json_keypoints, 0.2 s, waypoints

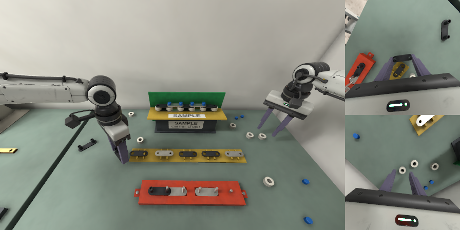R 566 -367 58, 0 0 -100, 64 77 0, 48. L 385 232 57, -9 7 -99, 63 77 0, 63. Base. Camera 153 9 485, 73 8 -68, 11 -99 0
{"right": {"points": [565.7, -366.6, 178.2, 544.2, -393.0, 58.3, 587.2, -340.9, 58.1]}, "left": {"points": [395.4, 222.6, 176.5, 411.0, 263.8, 57.3, 358.4, 199.3, 57.2]}, "base": [0.0, 0.0, 0.000]}

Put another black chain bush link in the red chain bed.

{"right": {"points": [565.6, -366.7, 178.0, 544.1, -393.1, 58.1, 587.1, -341.0, 58.0]}, "left": {"points": [391.2, 199.9, 205.4, 400.8, 236.5, 86.3, 359.1, 180.1, 86.2]}}
